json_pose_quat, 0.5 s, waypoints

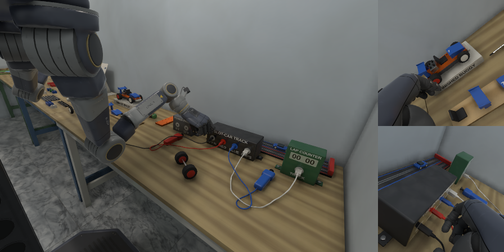R 529 -248 69, 29 -7 -95, 19 -97 13, 14, tips 17 26 106, 17 68 107, 6 43 74, -10 41 65, -22 40 59. L 427 539 196, 0 0 -100, -100 0 0, 96, tips 15 12 123, 21 -106 124, 4 -106 125, -13 -107 122, -28 -104 102. Base. Camera -59 -620 414, 72 56 -41, 62 -78 4
{"right": {"position": [0.529, -0.248, 0.069], "rotation": [0.050, 0.983, 0.102, 0.143], "gripper": 0.014, "thumb": [0.017, 0.026, 0.106], "index": [0.017, 0.068, 0.107], "middle": [0.006, 0.043, 0.074], "ring": [-0.010, 0.041, 0.065], "little": [-0.022, 0.040, 0.059]}, "left": {"position": [0.427, 0.539, 0.196], "rotation": [0.001, 0.707, -0.707, 0.000], "gripper": 0.096, "thumb": [0.015, 0.012, 0.123], "index": [0.021, -0.106, 0.124], "middle": [0.004, -0.106, 0.125], "ring": [-0.013, -0.107, 0.122], "little": [-0.028, -0.104, 0.102]}, "base": [0.000, 0.000, 0.000]}

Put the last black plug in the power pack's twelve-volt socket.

{"right": {"position": [0.446, -0.137, 0.066], "rotation": [-0.015, 0.919, 0.369, 0.139], "middle": [0.006, 0.043, 0.073], "ring": [-0.010, 0.040, 0.066], "little": [-0.021, 0.040, 0.059]}, "base": [0.000, 0.000, 0.001]}
